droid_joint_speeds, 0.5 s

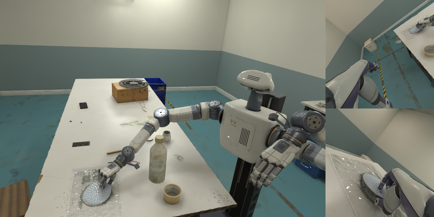R joints 75 39 -101 58 -13 -5 106, 798 -284 13, 50 13 -86, 83 21 51, 0, tips 16 33 109, 20 50 105, 6 46 63, -10 43 56, -22 42 51. L joints 116 73 -73 119 95 -93 38, 439 301 361, 0 0 -100, -99 17 0, 96, tips 15 12 123, 21 -105 124, 4 -106 125, -12 -107 122, -28 -104 102. Torso joints 587. Base. Camera 1079 534 822, -57 -73 -38, -80 59 6

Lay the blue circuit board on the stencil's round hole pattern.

[0.16, 0.01, -0.26, 0.07, 0.16, -0.02, 0.03, 0.72, -0.002, -0.051, 0.007, -0.008, 0.056, 0.008, 0.000, -0.005, 0.009, 0.000, -0.004, 0.008, -0.001, -0.003, 0.007, 0.00, 0.00, 0.00, 0.00, 0.00, 0.00, 0.00, 0.00, 0.000, 0.000, 0.000, 0.000, 0.000, 0.000, 0.000, 0.000, 0.000, 0.000, 0.000, 0.000, 0.000, 0.000, 0.000, 0.000, 0.000, 0.000, 0.000]
